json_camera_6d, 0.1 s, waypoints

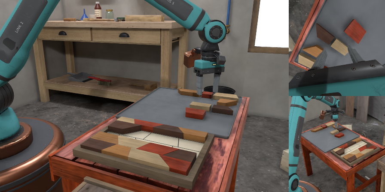R 247 -21 981, 0 95 30, -90 13 -41, 67. Camera 926, -1 -95 -30
{"arm": {"position": [0.247, -0.021, 0.981], "rotation": [0.436, 0.269, -0.859, -0.900, 0.134, -0.415], "gripper": 0.067}}

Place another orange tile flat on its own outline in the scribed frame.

{"arm": {"position": [0.313, -0.024, 1.024], "rotation": [0.823, 0.161, -0.545, -0.568, 0.255, -0.782], "gripper": 0.067}}
